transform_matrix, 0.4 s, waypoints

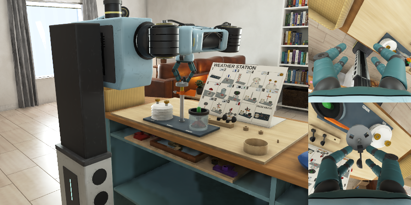R 458 22 1092, 3 9 -100, -51 86 7, 30, tips 18 -24 131, 19 23 131, -19 23 131, -19 -23 131. L 367 360 1187, 0 0 -100, 56 -83 0, 60, tips 19 38 131, 19 -38 131, -19 -38 131, -19 38 131. Base. Camera -542 -847 1292, 66 71 -23, 73 -68 -2
right matrix: -0.859 -0.512 0.030 0.458 -0.507 0.857 0.094 0.022 -0.074 0.066 -0.995 1.092; gripper: 0.030; thumb: 0.018 -0.024 0.131; index: 0.019 0.023 0.131; middle: -0.019 0.023 0.131; ring: -0.019 -0.023 0.131
left matrix: 0.831 0.557 0.001 0.367 0.557 -0.831 -0.003 0.360 0.000 0.003 -1.000 1.187; gripper: 0.060; thumb: 0.019 0.038 0.131; index: 0.019 -0.038 0.131; middle: -0.019 -0.038 0.131; ring: -0.019 0.038 0.131
base: 0.000 0.000 0.000

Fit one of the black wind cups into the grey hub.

right matrix: -0.899 -0.438 0.035 0.476 -0.434 0.898 0.077 -0.003 -0.065 0.054 -0.996 1.127; gripper: 0.029; thumb: 0.019 -0.023 0.131; middle: -0.019 0.022 0.131; ring: -0.019 -0.022 0.131
left thumb: 0.019 0.039 0.131; middle: -0.019 -0.039 0.131
